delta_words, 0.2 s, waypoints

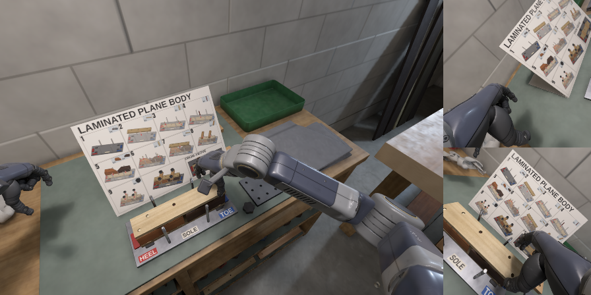R -31 505 345, -4 100 1, -66 -3 75, 70, tips 15 6 125, 24 91 126, 6 91 125, -10 40 65, -22 39 59. L -458 463 279, 0 100 0, 0 0 -100, 44, tips 15 -6 124, 15 -87 125, 6 -44 74, -10 -40 66, -21 -39 59. Base. Head 0 46. Camera 644, 0 72 69, 100 0 0

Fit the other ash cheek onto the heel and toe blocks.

R right 1 down 6 away 3 tipnear 1 cw 8 tipright 2 open 4t500496500i500500500m500499500r501500501l500501501 L right 0i500500500m500500500r500500500l500500500 B500500500
